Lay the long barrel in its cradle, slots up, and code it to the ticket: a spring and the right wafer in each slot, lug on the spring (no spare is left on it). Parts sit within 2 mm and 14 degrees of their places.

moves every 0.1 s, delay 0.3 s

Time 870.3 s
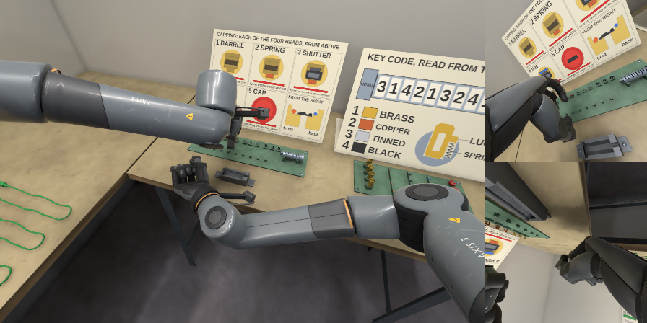C546 R466599355473454585442578523000t538563602i525542564m506540565r487537559e574580297 L495600371500600500493500400017t517477607i526431609m506456575r487460567e412528308 E506546

L538505501
L543506501e538504515
L546507502501500500500e541504513
L547507502
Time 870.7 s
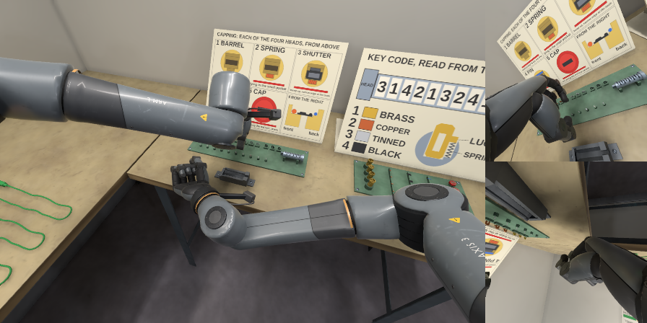C546 R466599355473454585442578523000t538563602i525542564m506540565r487537559e574580297 L503601371500600500493500400017t517477607i526431609m506456575r487460567e419530312 E506546

L545508501
L540510501
L532514501
L521517500e522509501
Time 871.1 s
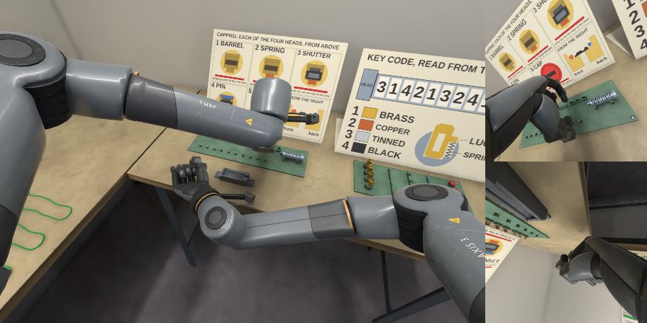C546 R466600355473454585442578523000t538563602i525542564m506540565r487537559e574580297 L523604372500600500493500400017t517477607i526431609m506456575r487460567e437533317 E506546

L511517500
L505510500
hold
L499500500501500500500
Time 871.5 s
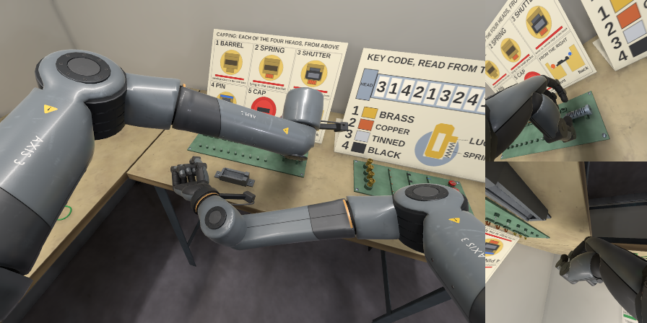C546 R466600355473454585441578523000t538563602i525542564m506540565r487537559e574580297 L537610372500600500493500400017t517477607i526431609m506456575r487460567e450538319 E506546

hold
hold
L500506500
L500512499
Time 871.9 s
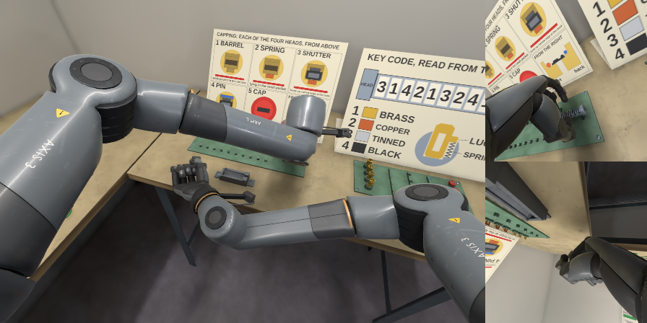C546 R466599355473454585442578523000t538563602i525542564m506540565r487537559e574580297 L538613372500600501493501400017t517477607i526431609m506456575r487460567e452540319 E506546

L500513499
L500510500500500499500
L500507500
L500503499
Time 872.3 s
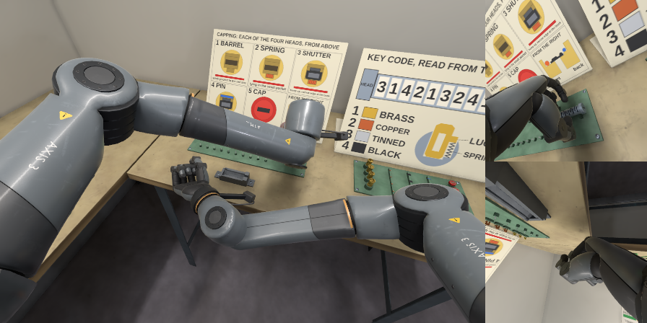C546 R466599355473454585442578523000t538563602i525542564m506540565r487537559e574580297 L538616372500600501493501400017t517477607i526431609m506456575r487460567e452541319 E506546

hold
hold
hold
Lt500495500i500505500
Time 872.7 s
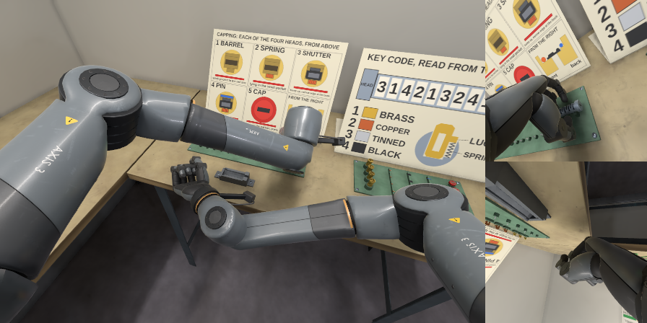C546 R466599355473454585442578523000t538563602i525542564m506540565r487537559e574580297 L538619372501600501493501400017t517477607i526431609m506456575r487460567e452543319 E506546

hold
Li500505500
L500500500i500505500
Lt500499500i500505500
Lt500498500i500505500
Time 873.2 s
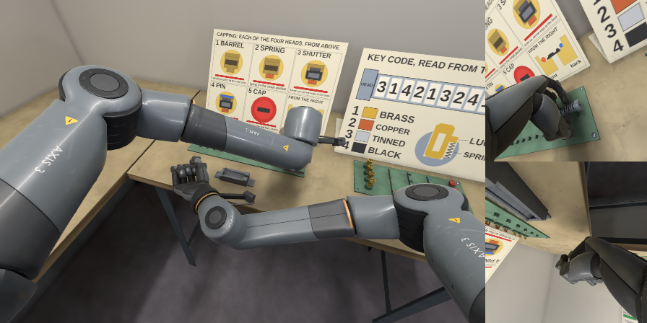C546 R466599355473454585442578523000t538563602i525542564m506540565r487537559e574580297 L538619371501600501493501400011t517473607i526435609m506456575r487460567e452543319 E506546

Lt500497500i500505500
Lt500497500i500501500
Lt500497500i500499500
Lt500501500i500502499
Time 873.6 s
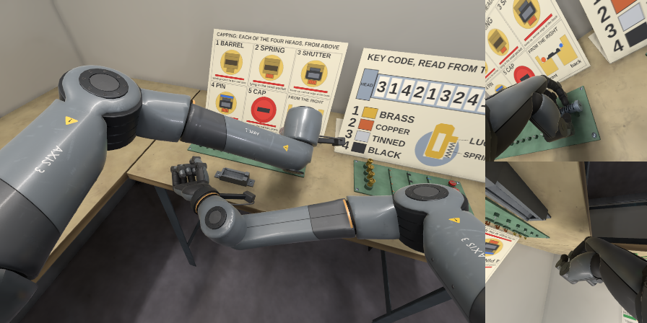C546 R466599355473454585442578523000t538563602i525542564m506540565r487537559e574580297 L538619372501600501493501400006t518471608i525440609m506456575r487460567e452543319 E506546

Lt500499499i499505498m500500499r500500499
Lt500496497i499508496m500500497r500500497
Lt501493497i499509496
Lm500500497r500500497
